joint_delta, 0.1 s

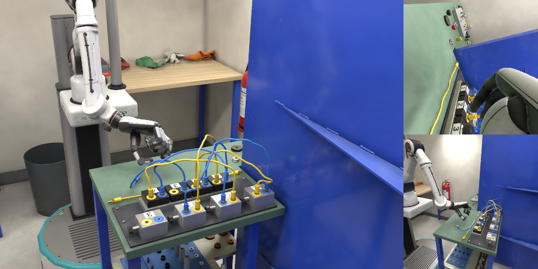R joints 7 29 127 -55 -61 -4, 623 119 106, 65 13 -75, 6 97 22, 13, tips 24 42 155, 25 91 157, 9 62 105, -14 57 94, -30 56 85. Torso joints 590. Base. Camera 1834 -303 787, -82 40 -41, 43 90 2

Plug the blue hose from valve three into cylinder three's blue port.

R512485487431536630499t500500500i500500499m500500500r500500500l500500500 B500500500
